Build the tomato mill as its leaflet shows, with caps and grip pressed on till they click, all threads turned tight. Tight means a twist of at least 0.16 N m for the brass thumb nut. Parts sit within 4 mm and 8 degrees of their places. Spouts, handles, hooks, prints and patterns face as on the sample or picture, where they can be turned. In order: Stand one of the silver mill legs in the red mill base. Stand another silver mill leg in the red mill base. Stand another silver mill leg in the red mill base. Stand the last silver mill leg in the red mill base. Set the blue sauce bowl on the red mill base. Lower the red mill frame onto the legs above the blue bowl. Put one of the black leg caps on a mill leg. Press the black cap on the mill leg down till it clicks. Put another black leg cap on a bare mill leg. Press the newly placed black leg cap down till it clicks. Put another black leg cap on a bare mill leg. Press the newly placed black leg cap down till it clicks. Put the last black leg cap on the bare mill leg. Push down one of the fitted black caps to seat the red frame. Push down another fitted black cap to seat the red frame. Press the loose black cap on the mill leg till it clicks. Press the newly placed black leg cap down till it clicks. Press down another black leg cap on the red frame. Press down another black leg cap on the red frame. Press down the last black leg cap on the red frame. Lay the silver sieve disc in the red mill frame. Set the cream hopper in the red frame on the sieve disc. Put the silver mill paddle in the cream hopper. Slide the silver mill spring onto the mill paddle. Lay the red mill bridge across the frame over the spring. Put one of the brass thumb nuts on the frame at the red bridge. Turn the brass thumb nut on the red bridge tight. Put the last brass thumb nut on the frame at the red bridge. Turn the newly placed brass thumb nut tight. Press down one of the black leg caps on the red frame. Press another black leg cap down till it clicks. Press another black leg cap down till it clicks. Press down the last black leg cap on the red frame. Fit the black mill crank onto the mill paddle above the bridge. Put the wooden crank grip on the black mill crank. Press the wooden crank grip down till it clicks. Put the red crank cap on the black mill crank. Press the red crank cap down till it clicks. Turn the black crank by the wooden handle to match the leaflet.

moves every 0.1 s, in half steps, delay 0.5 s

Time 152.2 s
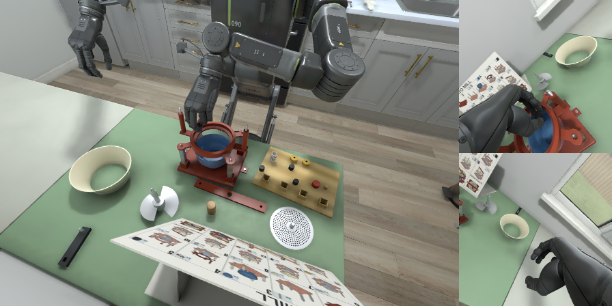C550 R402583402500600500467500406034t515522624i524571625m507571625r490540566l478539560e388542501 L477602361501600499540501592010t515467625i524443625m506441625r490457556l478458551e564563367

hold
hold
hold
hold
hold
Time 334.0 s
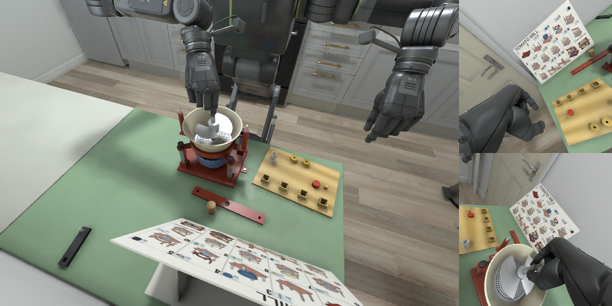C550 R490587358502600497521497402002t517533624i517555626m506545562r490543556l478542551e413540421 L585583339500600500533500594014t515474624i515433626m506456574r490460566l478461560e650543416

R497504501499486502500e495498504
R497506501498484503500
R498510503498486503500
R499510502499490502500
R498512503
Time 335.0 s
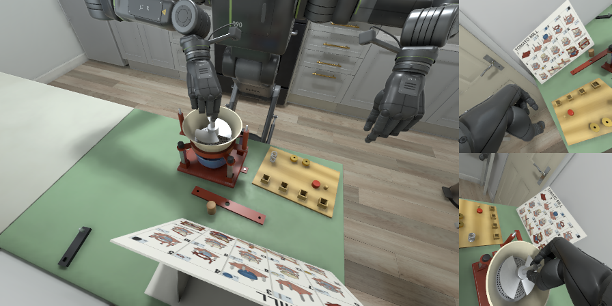C550 R490590358499600496532497405002t517533624i517555626m506545562r490543556l478542551e412541421 L585583339500600500533500594014t515474624i515433626m506456574r490460566l478461560e650543416

hold
R499500502
R499506502
R499510502
R498510503
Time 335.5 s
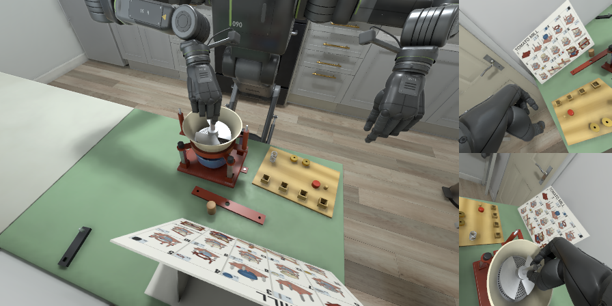C550 R490592358500600496533497406001t517534624i517555626m506545562r490543556l478542551e412542421 L585583339500600500533500594014t515474624i515433626m506456574r490460566l478461560e650543416

R498506503
hold
hold
hold
Rt501512497i501488496
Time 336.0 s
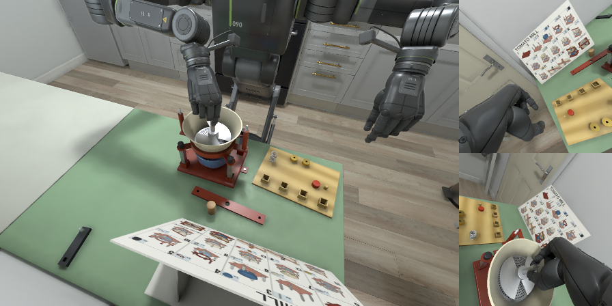C550 R490594358500600496533497406001t517534624i517555626m506545562r490543556l478542551e412543421 L585583339500600500533500594014t515474624i515433626m506456574r490460566l478461560e650543416

Rt499500500i500499500
Rt500499500i500501500
Rt500499500i500501500
Rt501499499i500502499
R499498502t501498499i500502499
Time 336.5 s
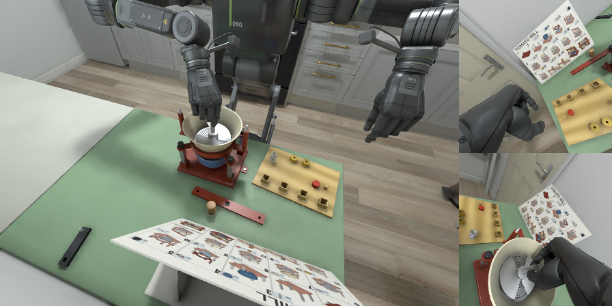C550 R490595358500600496533497406002t517533624i517555626m506545562r490543556l478542551e412544421 L585583339500600500533500594014t515474624i515433626m506456574r490460566l478461560e650543416

Rt500492500i499511499m500499504r500499504l501498502
Rt499491500i499511500l500499502
Rt499495500m500499508r500498507l501498506
Rt499500500i499503500m500500504l500500504
R499492502m500500503r500500503l500499502
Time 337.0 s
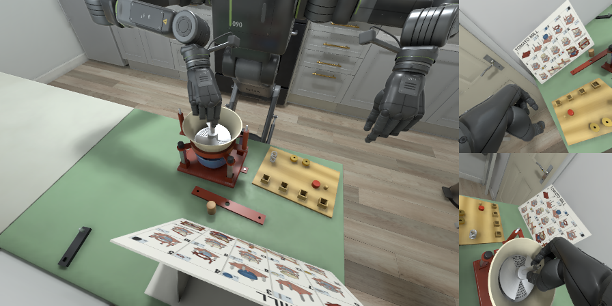C550 R490595358500600496533497406005t516531624i517558626m506545562r490543556l478542551e412544421 L585583339500600500533500594014t515474624i515433626m506456574r490460566l478461560e650543416

R499482502m500500502r500500502l500500502
R499466502r500500502
R498454503m500500502e499472502
R498448503m500500502r500500502l500500502e502466501
R499456502m500500502r500499501
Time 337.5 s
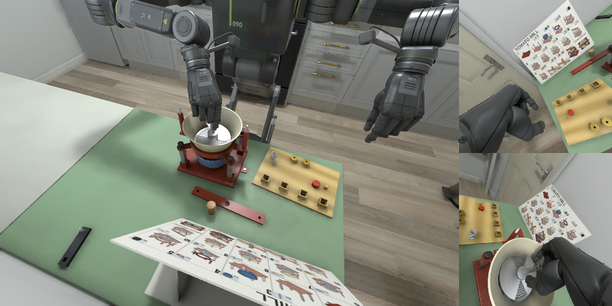C550 R490595358500600496533497406017t516524624i516569626m506544569r490541563l478540556e412544421 L585583339500600500533500594014t515474624i515433626m506456574r490460566l478461560e650543416

R499470502m500500502
Rm500500502l501499501
hold
hold
R483496509500502500500 L486506508t500502500i500498499
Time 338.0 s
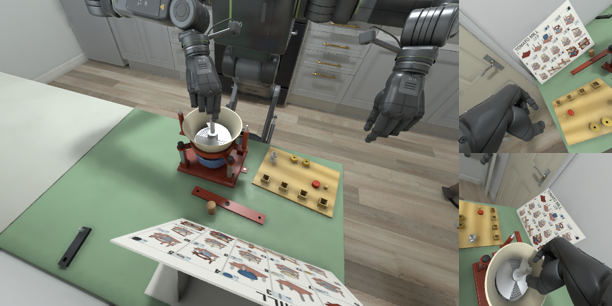C550 R490586358500600496533497406016t515525624i515569625m506544572r490541566l478540559e412539422 L585583339500600500533500594014t515474624i515433626m506456574r490460566l478461560e650543416

R466494517500506500500 L473518514t500504500i500496499
R439490531500512500500 L448538525i500496500
R419486542500518500500 L431552533
R401484552501522498500e439492578 L415564540
R393484554503524499500e441488586 L410568541
R392486556503524499500 L409570543
